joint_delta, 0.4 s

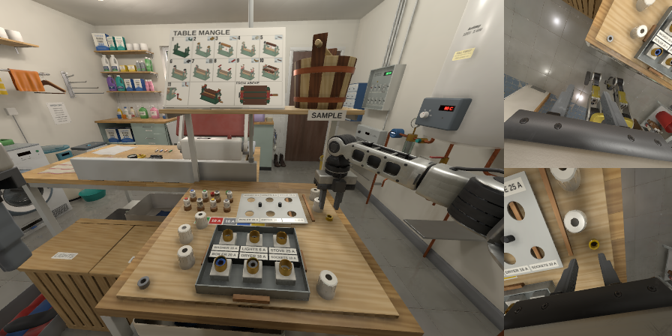R joints 89 47 -83 64 86 -95 31, 546 -362 82, -1 0 -100, -24 -97 0, 38. L joints 152 59 -117 120 -51 100 -123, 305 242 266, 0 1 -100, 0 -100 -1, 50. Torso joints 406. Base. Head -11 23. Camera 131 -17 425, 90 -17 -40, -19 -98 0

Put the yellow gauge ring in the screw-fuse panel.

R487494501450489517455500
